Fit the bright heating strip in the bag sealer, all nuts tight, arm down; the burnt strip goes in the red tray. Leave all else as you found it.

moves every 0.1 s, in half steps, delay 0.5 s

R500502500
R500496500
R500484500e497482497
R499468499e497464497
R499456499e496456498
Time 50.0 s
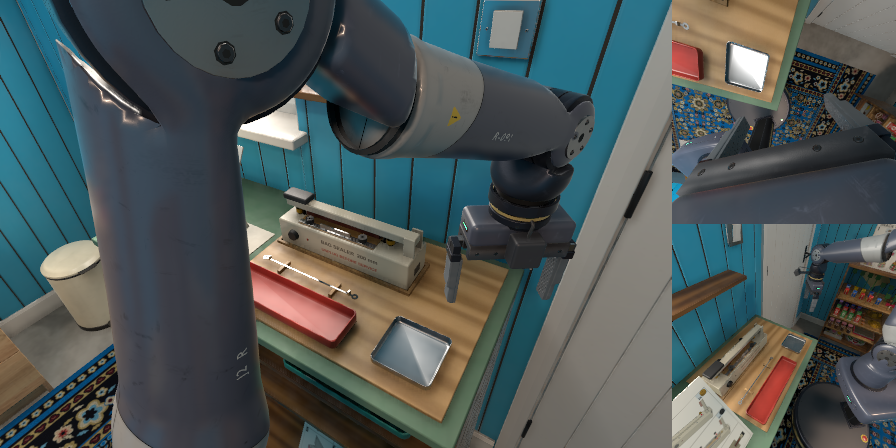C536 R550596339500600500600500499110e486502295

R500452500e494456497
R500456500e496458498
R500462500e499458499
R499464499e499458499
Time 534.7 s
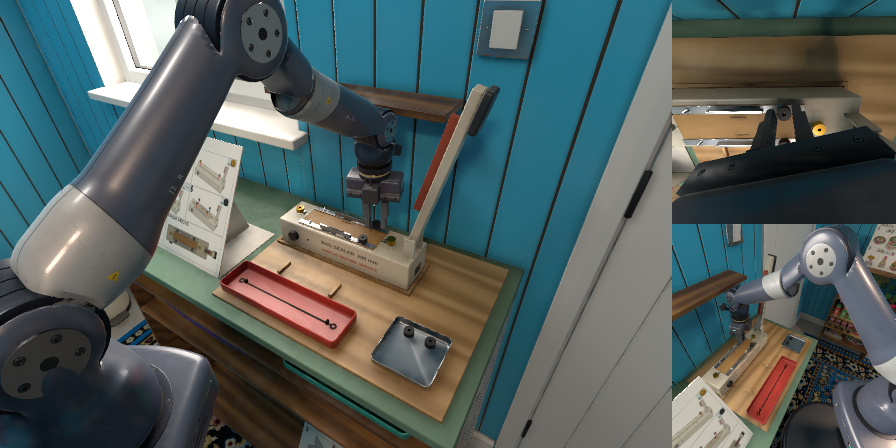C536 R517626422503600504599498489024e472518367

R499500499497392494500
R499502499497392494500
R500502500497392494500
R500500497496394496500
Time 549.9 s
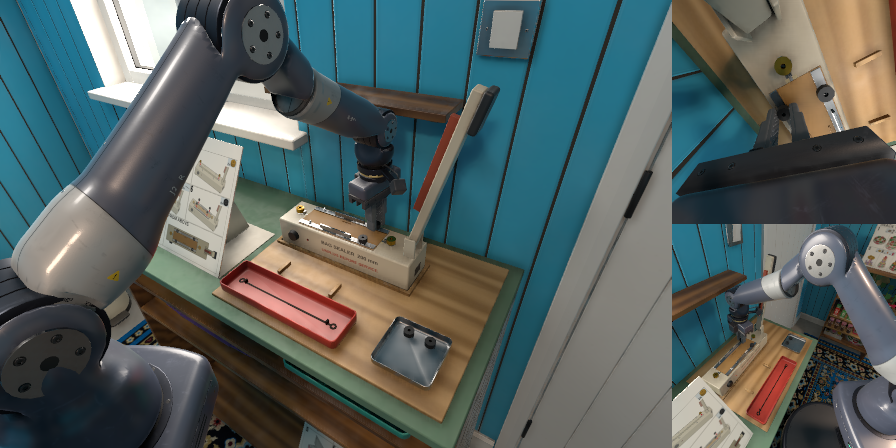C536 R517627422502600504415504447018e472518367

R500500497497458497500
R500500497499430496500
R499502499499402496500
R499502499497392494500
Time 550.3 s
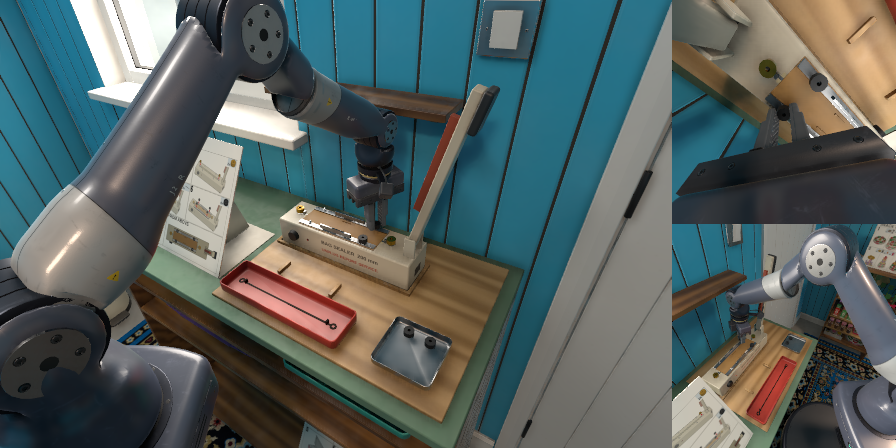C536 R517627422502600504410504456018e472518367

R499502499497388494500
R499500499496388496500
R499500499496390496500
R499500499497390494500
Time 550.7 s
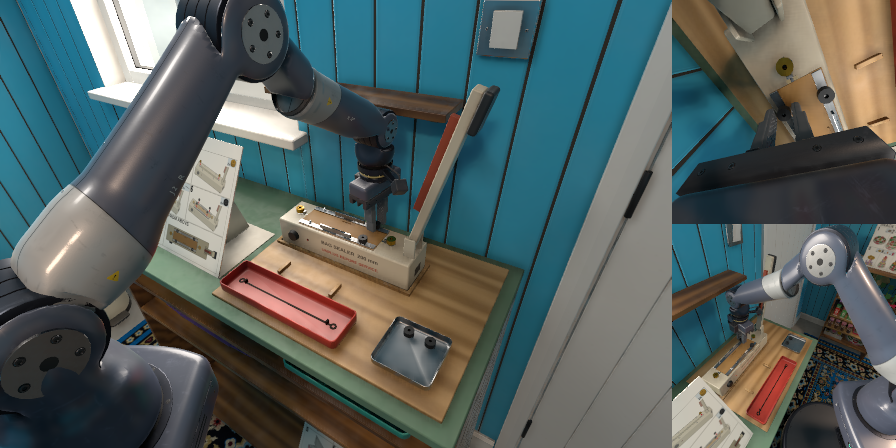C536 R517627421502600504444505418024e472518367

R499500499497388494500
R500502500496388496500
R500502500496390496500
R499502499496390496500
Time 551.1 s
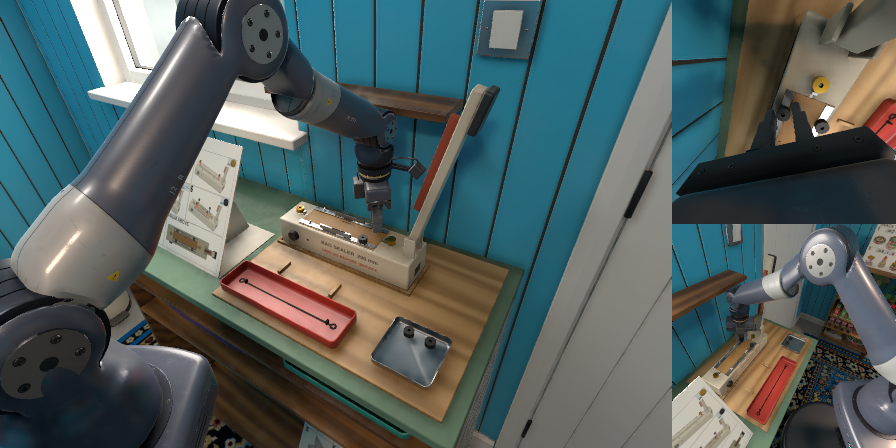C536 R517627421503600504525503403024e472518367

R499500499496390496500
R499500499499390496500
R499500499499398496500
R500500497497436497500
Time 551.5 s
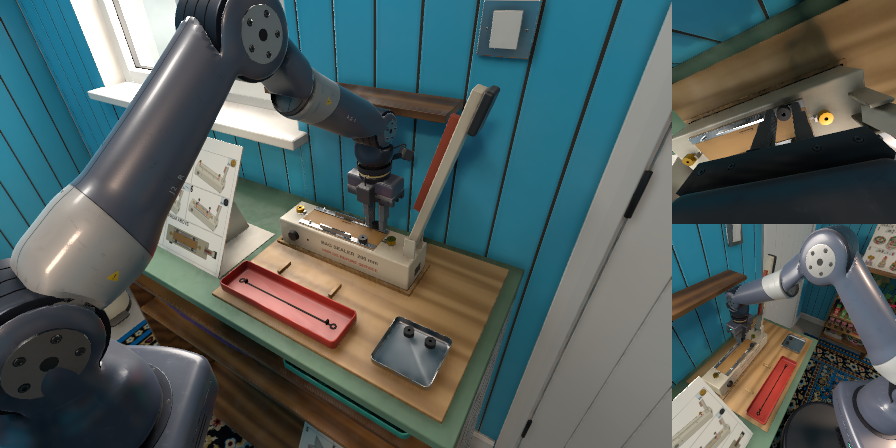C536 R517627422503600504590499456024e472518367

R499502499499478499500
R499502499
hold
R500500497500504500487
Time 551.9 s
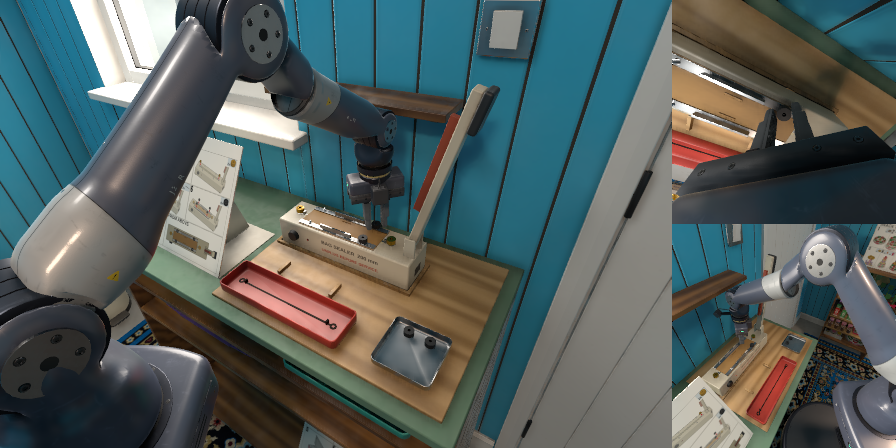C536 R517627422503600504593496535024e472518367

R499500499501518501500
R499500499501538501500
R499500499503566503500
R499500499503590503500
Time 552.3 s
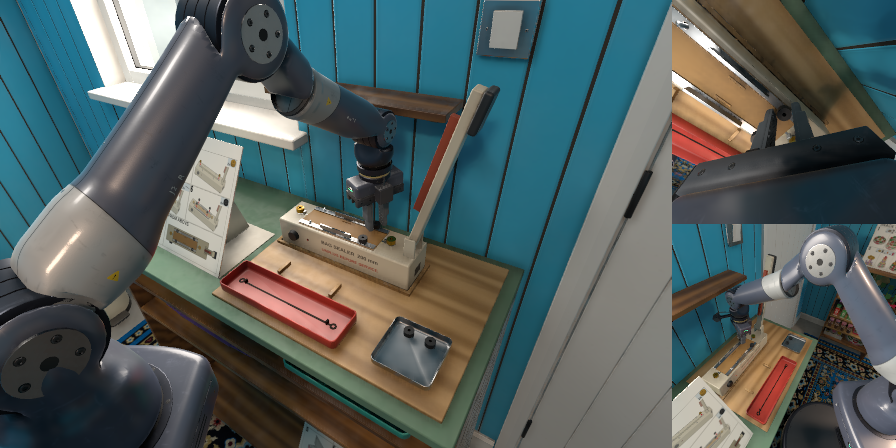C536 R517627422503600504589496544024e472518367

R499500499503600503493
R499500499504604504500
R499500499504604504500
R500500500504604504500
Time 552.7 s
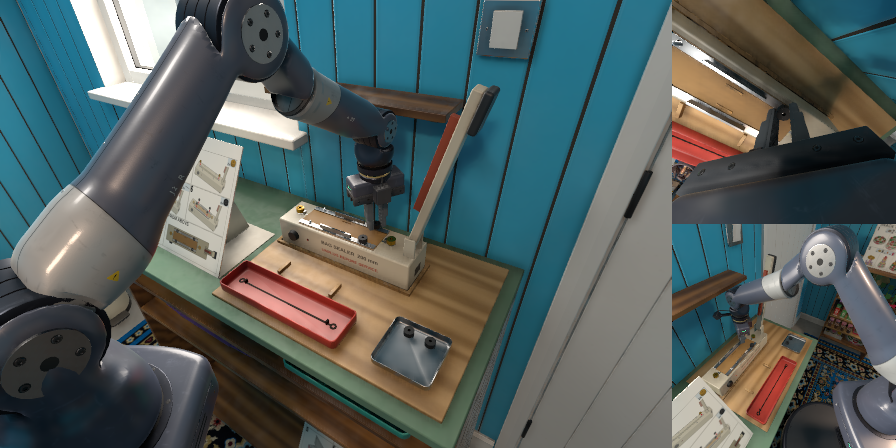C536 R517627422503600504599497516018e472518367

R500500500505602506500
R500500500505604506500
R501500499505604506500
R501500499504604504500
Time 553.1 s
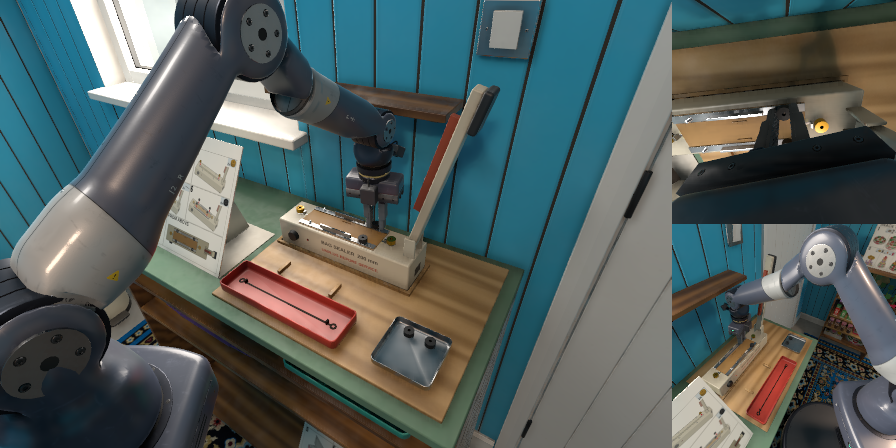C536 R517627422504600503582499442018e472518367

R500500497504602504500
R500500497506598503500
R500500497506574503500
R499500499499472499500
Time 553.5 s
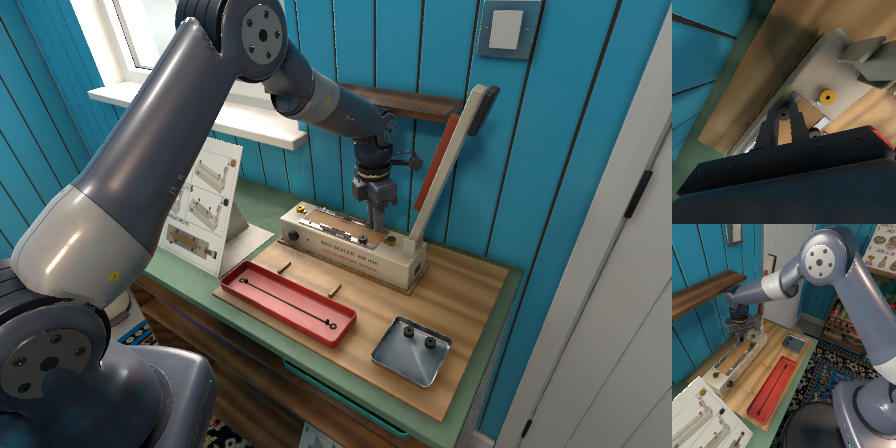C536 R517627422503600503517503402018e472518367

hold
hold
hold
hold
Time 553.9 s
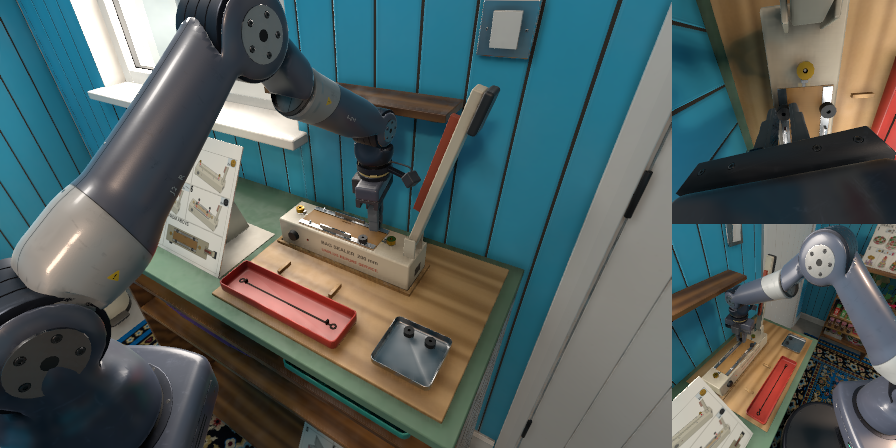C536 R517627422502600504451504413018e472518367

R499500499500498500510
hold
hold
hold
R500496497
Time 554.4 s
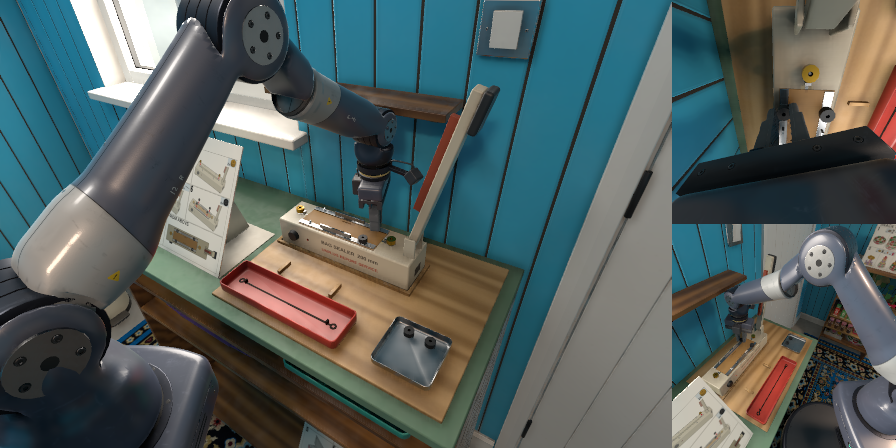C536 R517627422503600503473503404018e472519367

R500486497
R499472493500498500500
R498462483500490500500
R497462462499482501500
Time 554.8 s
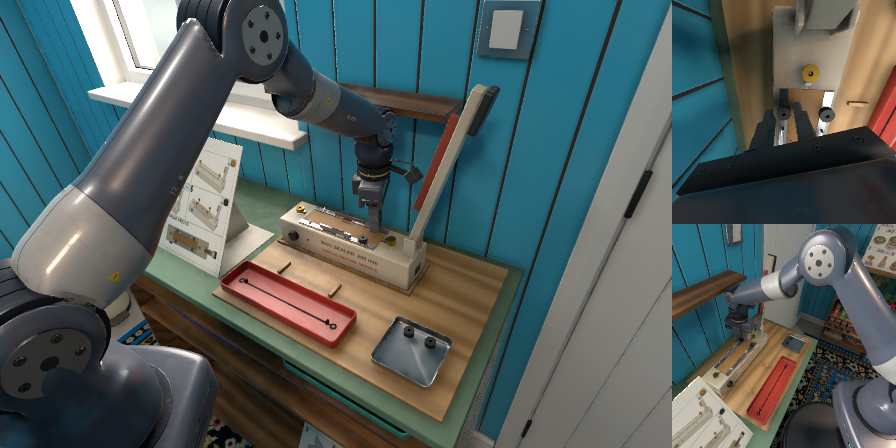C536 R517627422502600502474503404028e472519367

R498476433496474504500
R502490411493464504500
R509502396494456503500
R518506390499450501500
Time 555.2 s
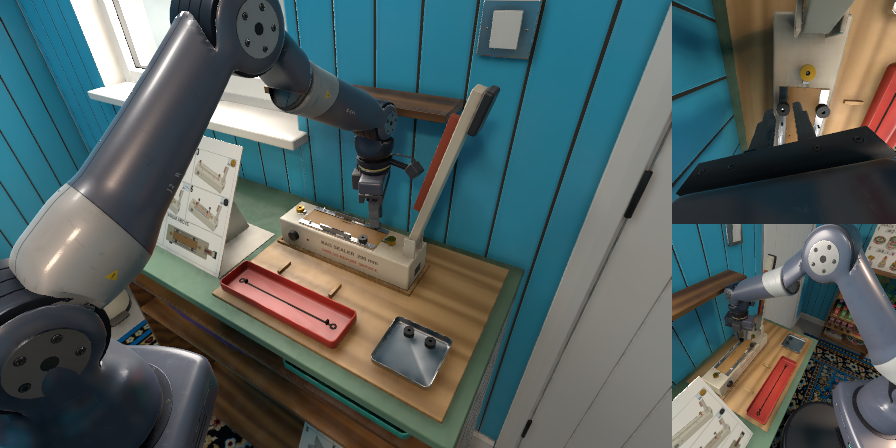C536 R517621420503600503477503403028e471515365

R529508388500446500500
R535508394500444500500
R539510398500444500500
R539512404500448500500
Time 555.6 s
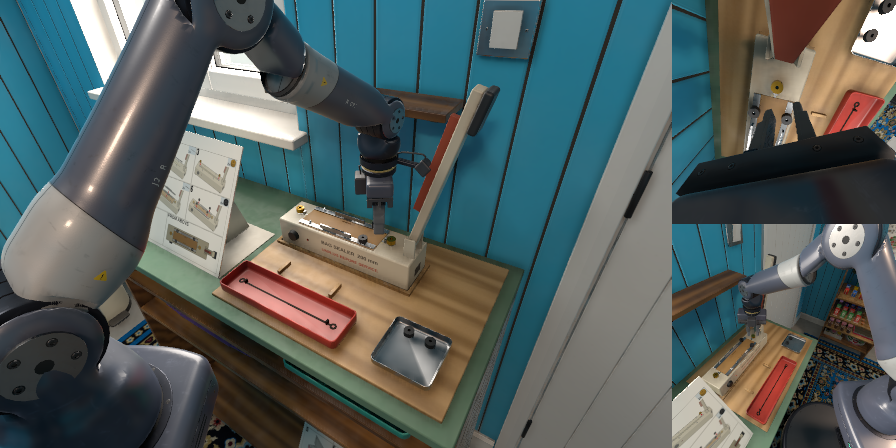C536 R518618402500600499503499400028e471507356

R535518418500454500500
R532528429499460499500
R528540439499464499500
R520552451500468500500
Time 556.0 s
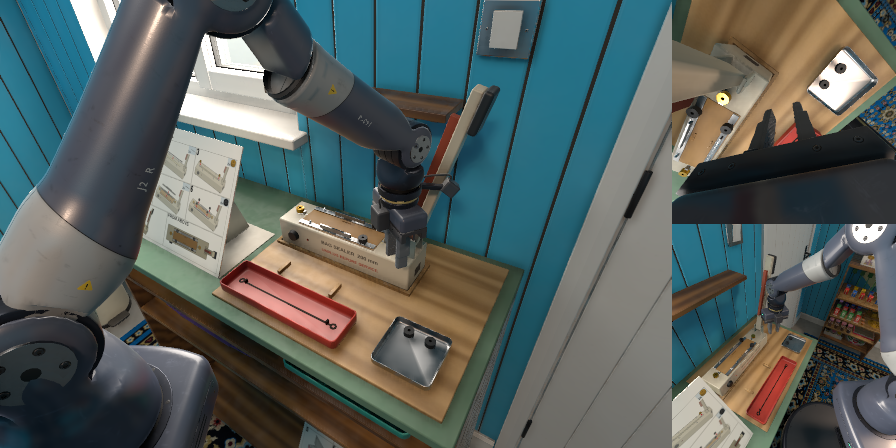C536 R526619378500600500544500410028e475503344

R514560465500472500500
R511562476499476499500
R505556487499480499500
R500542494500488500500
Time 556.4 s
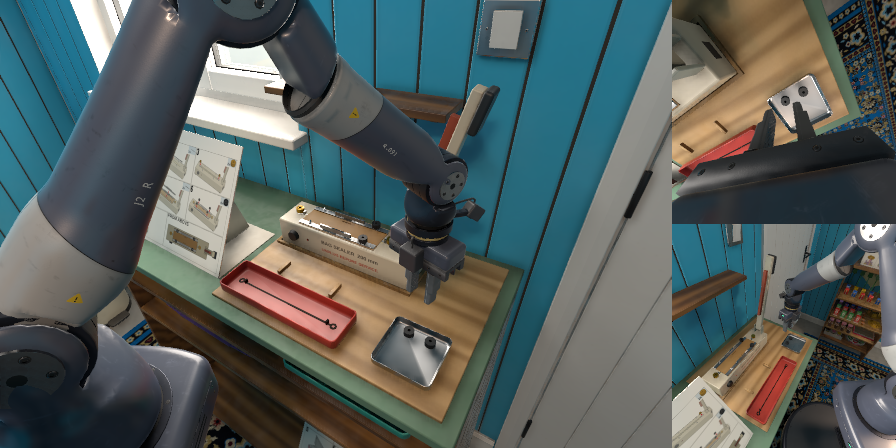C536 R533625362500600500570501428028e482505337

R499522499500494500500
hold
hold
hold
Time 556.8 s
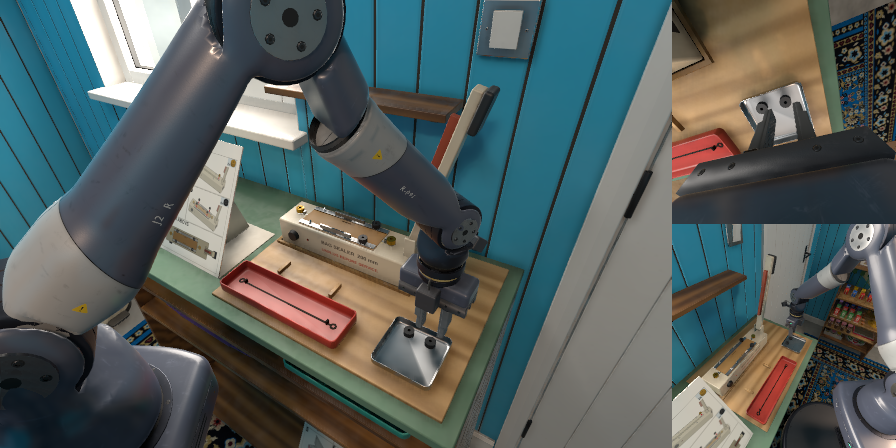C536 R535638356499600500582501443028e489512337

hold
hold
hold
hold
R499512501
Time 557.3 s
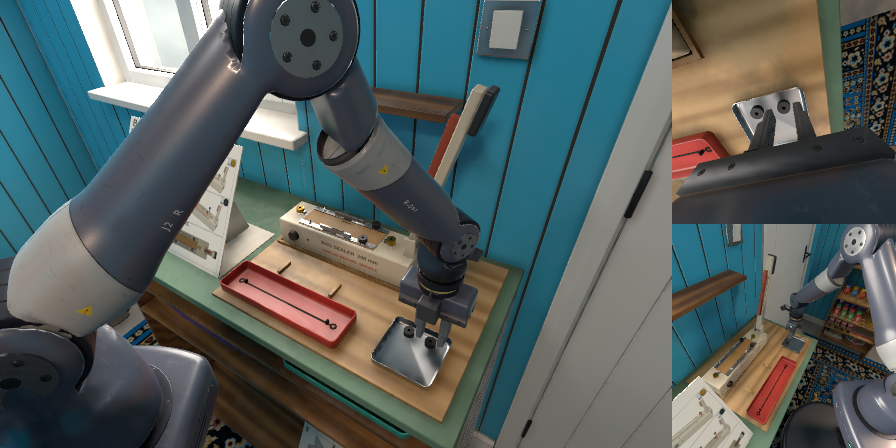C536 R535641356499600500583501445028e490514337

R500522500500502497500
R500522500
R500518500500500500500
hold
R499504499
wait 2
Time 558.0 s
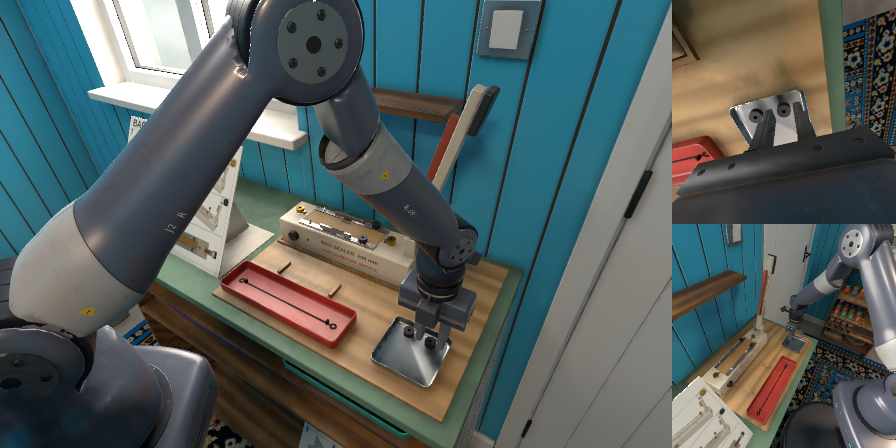C536 R536644356500600500583500444028e492516338

R499500501500500500488
hold
hold
R499502499
R499500499
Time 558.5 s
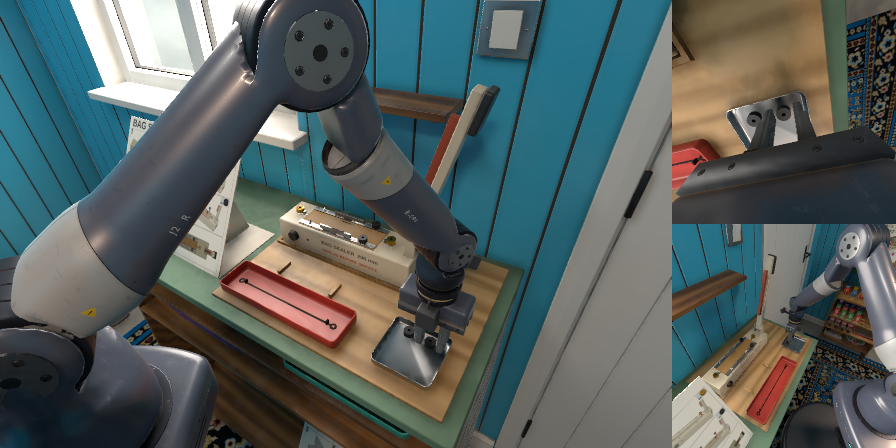C536 R536645356500600500583500445028e492517338

R499484499
R497468503500496500500
R485464516500472500500
R472468534500442500500
R460474548500414500500
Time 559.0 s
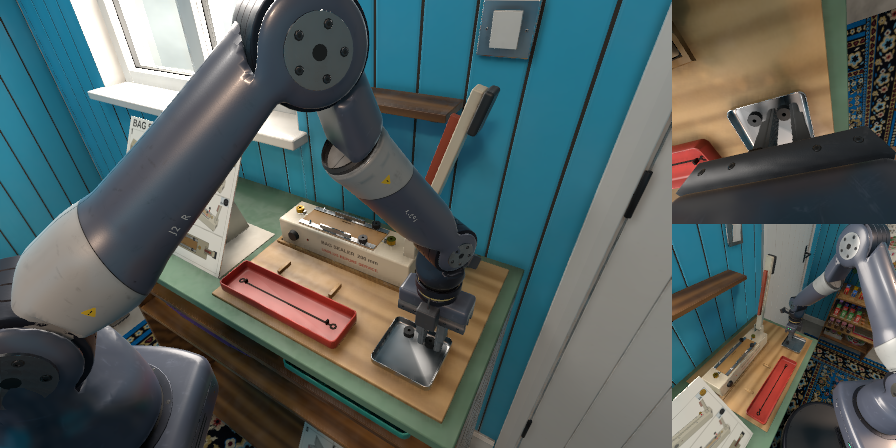C536 R536645356500600500583500445019e492516338

R454478556500396500500
R454480556500390500500
R457484554500390500500
R460486551500390500500
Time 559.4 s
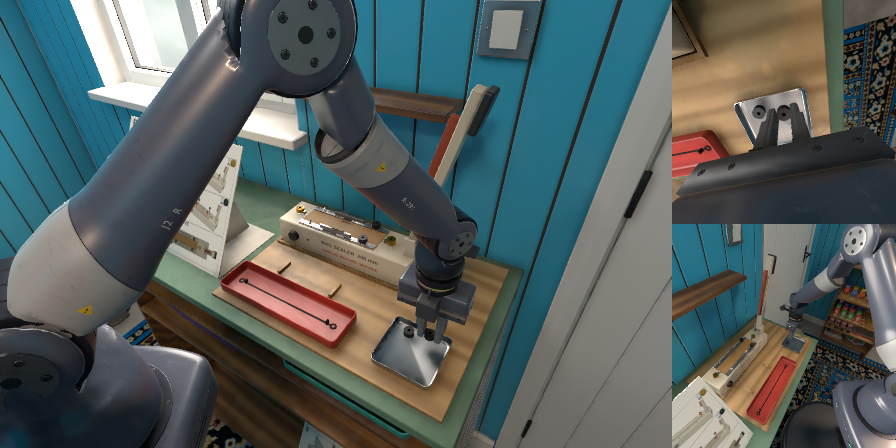C536 R534638359500600500591500458019e487511339

R460486551500388500500
R460486551500390500500
R460486551501390501500
R459486552501388501500
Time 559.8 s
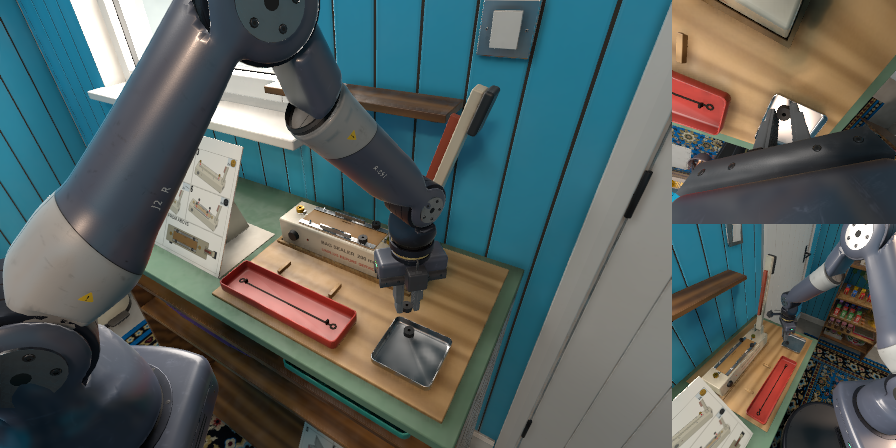C536 R524633371500600500594500534019e480507345

R457486554500390500500
R453484561500388500500
R448482568500396500500
R441478577501428501500
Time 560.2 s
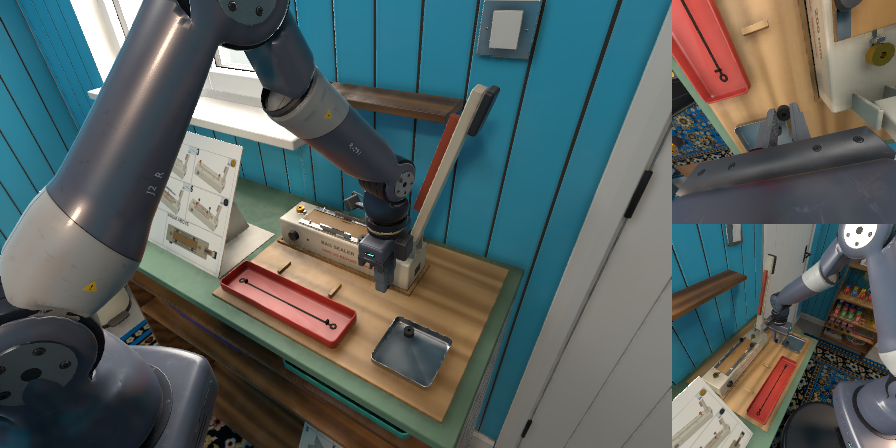C536 R516630383500600500536500593019e474505351

R432476585501464501500
R427476592
R429480591
R436488581500500500500
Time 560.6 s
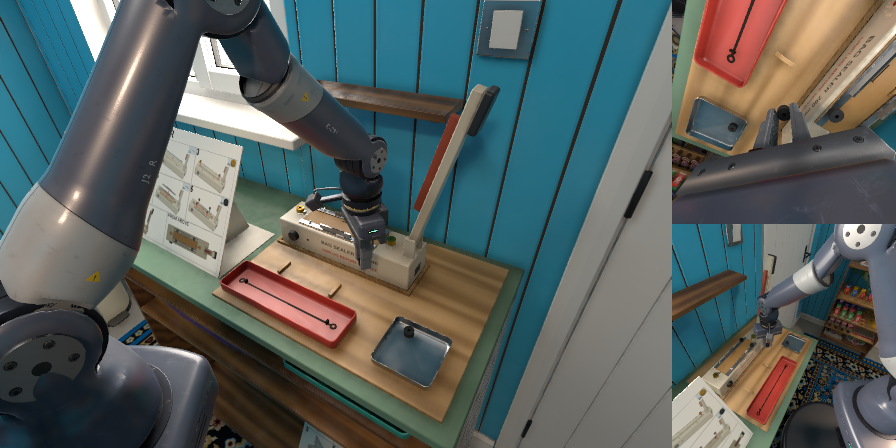C536 R506626396500600499454500589019e466504357

R448500568
R464516547501500501500
R478526526
R491518511
